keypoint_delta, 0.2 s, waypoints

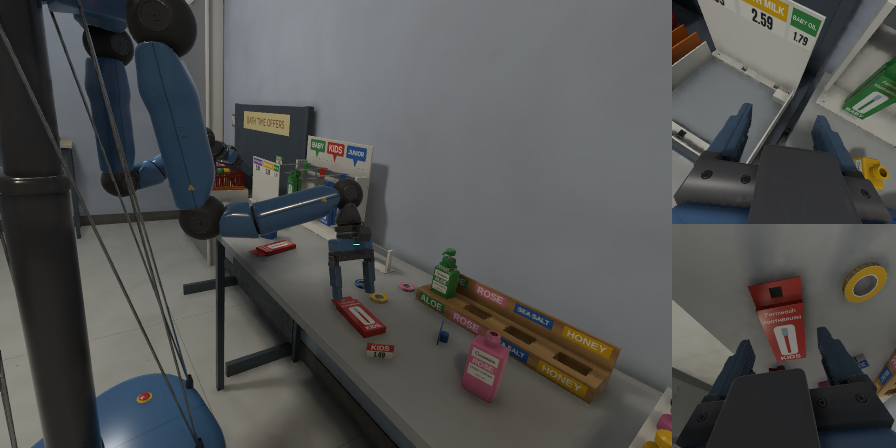R 78 365 702, 17 94 -30, 88 0 48, 77. L -369 221 1396, 43 57 70, 85 0 -53, 74. Base. Camera 421, 3 28 96, 100 -10 0

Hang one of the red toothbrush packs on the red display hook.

R500505500500500500500499500 L500500500 B500500500
